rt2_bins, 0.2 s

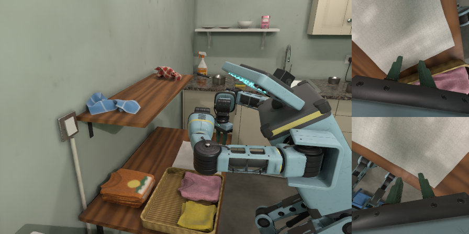R 389 -139 875, 0 0 -100, 75 -67 0, 36. L 485 27 876, 5 5 -100, -75 66 0, 36. Base. Camera 320 1062 1491, 24 -90 -37, -97 -26 -1

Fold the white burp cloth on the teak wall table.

0 129 140 128 129 129 106 172 140 124 127 129 125 106 172 128 128 128
